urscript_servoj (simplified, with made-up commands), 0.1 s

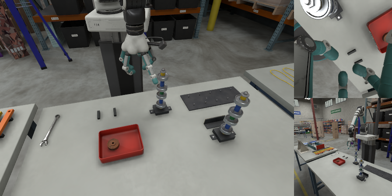R joints -25 22 119 0 38 95, 469 197 245, 0 1 -100, 35 -94 0, 36, tips 0 -26 132, 112 -37 130, 15 21 133, -15 21 132, -112 -36 130. Torso joints 767. Base. Camera 999 274 575, -74 -6 -67, -7 100 -1
servoj([-0.4445, 0.3800, 2.0833, 0.0072, 0.6718, 1.6565])
rq_move(197)
set_thumb([0.000, -0.026, 0.132])
set_index([0.112, -0.037, 0.130])
set_middle([0.015, 0.021, 0.133])
set_ring([-0.015, 0.021, 0.132])
set_little([-0.112, -0.036, 0.130])
set_torso([0.767])
set_base([0.000, 0.000, 0.0000])

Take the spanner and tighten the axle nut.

servoj([-0.3617, 0.3956, 2.1162, -0.0053, 0.6265, 1.2433])
set_index([0.113, -0.037, 0.129])
set_middle([0.016, 0.021, 0.133])
set_little([-0.113, -0.037, 0.129])
